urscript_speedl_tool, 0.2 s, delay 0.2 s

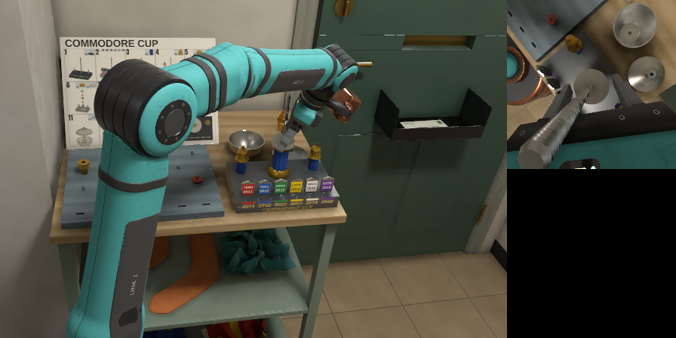R 132 668 1116, -40 91 9, 22 0 98, 71. Camera 1590, 5 57 82, 100 -8 0

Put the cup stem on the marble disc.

speedl(in_tool([-0.109, -0.018, -0.102, 0.00, 0.01, 0.00]), a=5)
rq_move(91)
